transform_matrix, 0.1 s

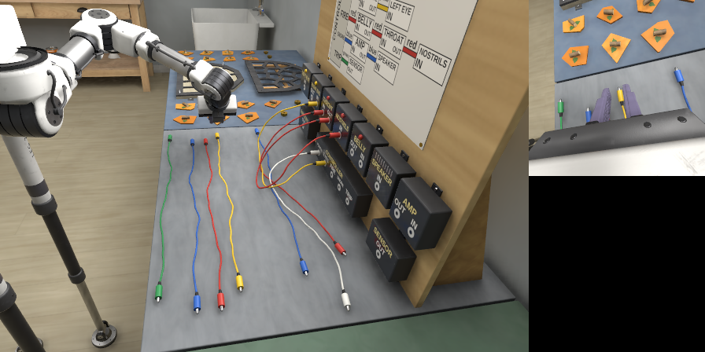R 633 300 72, 1 64 -76, 100 0 1, 22. Base. Camera 574 -711 574, 18 79 -58, 98 -19 5
matrix: -0.001 1.000 0.008 0.633 0.764 -0.005 0.645 0.300 0.645 0.007 -0.764 0.072; gripper: 0.022
base: 0.000 0.000 0.000

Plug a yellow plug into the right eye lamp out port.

matrix: 0.000 1.000 0.008 0.632 0.765 -0.005 0.644 0.300 0.644 0.006 -0.765 0.071
